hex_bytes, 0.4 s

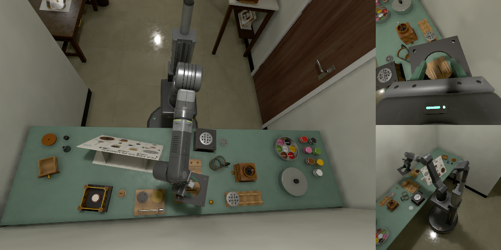R 150 879 34, 62 74 -24, -36 0 -93, 61. Base. Camera 2003, 13 92 37, 99 -14 0

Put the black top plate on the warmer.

482A4D5455E0803A666A5800800800
